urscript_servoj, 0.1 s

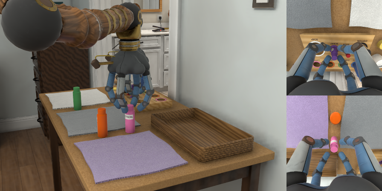R joints 72 49 -106 113 46 -94 1, 533 -264 96, 0 0 -100, 70 71 0, 53, tips 0 -37 179, 36 0 179, 0 36 179, -37 0 179. L joints -66 51 89 81 -51 -85 -62, 671 25 64, 1 0 -100, -71 70 0, 38, tips 0 29 178, 29 -1 179, 0 -29 179, -29 0 179. Torso joints 507. Base. Camera 161 -1192 408, 40 88 -27, 91 -42 0
servoj([1.2493, 0.8538, -1.8542, 1.9804, 0.8085, -1.6384, 0.0209]) # right
rq_move(186) # right
set_thumb([0.000, -0.037, 0.179]) # right
set_index([0.036, 0.000, 0.179]) # right
set_middle([0.000, 0.036, 0.179]) # right
set_ring([-0.037, 0.000, 0.179]) # right
servoj([-1.1444, 0.8956, 1.5448, 1.4203, -0.8963, -1.4860, -1.0745]) # left
rq_move(205) # left
set_thumb([0.000, 0.029, 0.178]) # left
set_index([0.029, -0.001, 0.179]) # left
set_middle([0.000, -0.029, 0.179]) # left
set_ring([-0.029, 0.000, 0.179]) # left
set_torso([0.507])
set_base([0.000, 0.000, 0.0000])

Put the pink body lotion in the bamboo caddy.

servoj([1.2506, 0.8493, -1.8621, 1.9726, 0.8009, -1.6290, 0.0188]) # right
set_thumb([0.000, -0.036, 0.179]) # right
set_ring([-0.036, 0.000, 0.179]) # right
set_index([0.029, 0.000, 0.179]) # left
set_middle([0.000, -0.030, 0.178]) # left
set_base([0.000, 0.000, -0.0005])
